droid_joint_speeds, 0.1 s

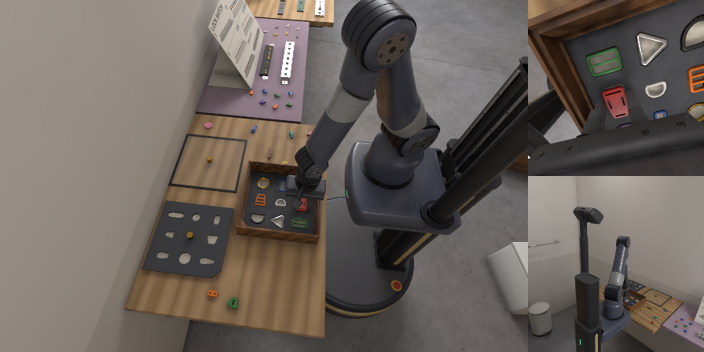R joints -25 39 124 0 18 -64, 311 117 30, 0 0 -100, 100 -1 0, 35. Torso joints 525. Base. Camera 382 596 871, 6 -56 -83, -99 -12 1

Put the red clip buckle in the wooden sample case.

[0.00, 0.04, -0.01, 0.00, -0.03, 0.01, 0.74, 0.000, 0.000, 0.000, 0.00]
